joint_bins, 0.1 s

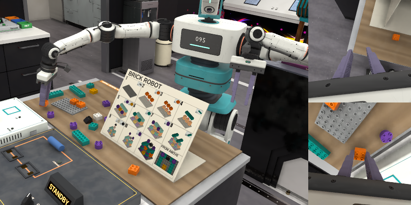R joints 92 43 -113 32 -80 73 -125, 595 -574 52, 8 -19 -98, 91 41 0, 31. L joints 104 70 -77 134 -88 98 70, 387 281 227, 34 4 -94, 12 -99 0, 40. Torso joints 369. Base. Camera 1538 515 748, -79 -42 -44, -49 87 6

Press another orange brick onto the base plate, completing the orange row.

141 141 119 156 125 131 155 29 128 128 128 128 128 128 128 80 128 128 128 128
